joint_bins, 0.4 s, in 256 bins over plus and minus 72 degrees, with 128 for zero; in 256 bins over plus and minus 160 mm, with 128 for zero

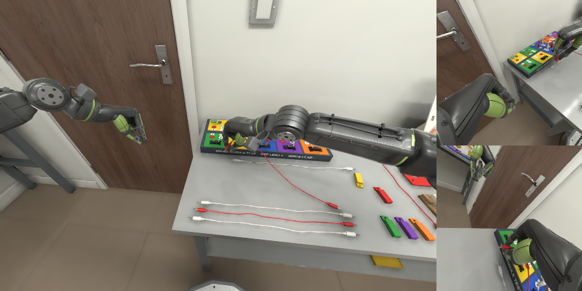R joints 92 36 -91 107 67 -40 35, 509 15 106, 16 26 -95, 63 72 30, 0, tips 14 37 124, 16 57 125, 7 45 63, -10 43 56, -22 41 51. L joints 119 76 -112 106 111 -53 16, 469 281 143, -11 -38 -92, -96 29 -1, 0, tips 14 -38 124, 18 -49 125, 6 -44 68, -10 -41 61, -22 -40 55. Torso joints 242. Base. Head 6 42. Camera 105 10 468, 74 7 -67, 10 -100 0

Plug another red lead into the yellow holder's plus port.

130 124 130 101 176 128 31 0 128 128 128 128 128 128 128 128 128 128 128 128 128 128 128 128 128 128 128 128 128 128 0 128 129 128 128 128 128 128 128 130 128 128 130 128 128 129 128 128 128 128 128 128
